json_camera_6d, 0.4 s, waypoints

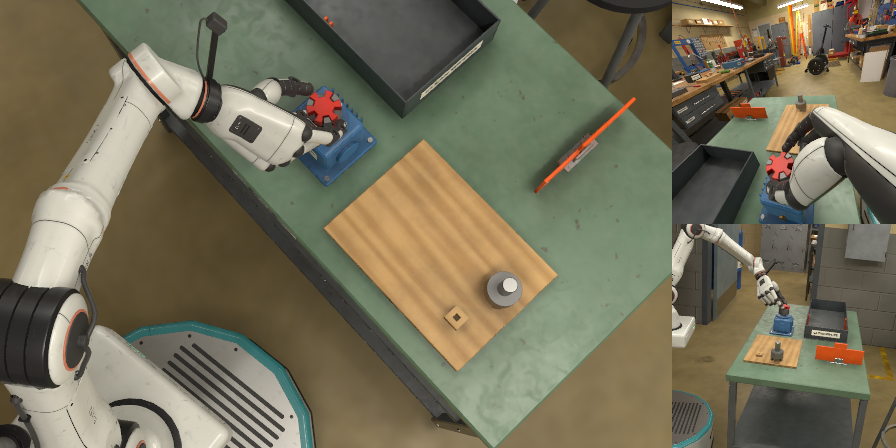R -24 -184 1229, 52 -29 80, 66 73 -17, 37, tips 22 26 177, 21 107 178, 9 62 95, -14 57 83, -31 58 77. Camera 1311, 0 -22 -97
{"arm": {"position": [-0.024, -0.184, 1.229], "rotation": [0.539, -0.615, -0.576, 0.659, 0.733, -0.167], "gripper": 0.037, "thumb": [0.022, 0.026, 0.177], "index": [0.021, 0.107, 0.178], "middle": [0.009, 0.062, 0.095], "ring": [-0.014, 0.057, 0.083], "little": [-0.031, 0.058, 0.077]}}

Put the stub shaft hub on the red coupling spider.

{"arm": {"position": [-0.019, -0.159, 1.188], "rotation": [0.529, -0.626, -0.574, 0.673, 0.721, -0.166], "gripper": 0.041, "thumb": [0.021, 0.023, 0.177], "index": [0.021, 0.110, 0.178], "middle": [0.009, 0.062, 0.105], "ring": [-0.014, 0.057, 0.090], "little": [-0.031, 0.057, 0.082]}}
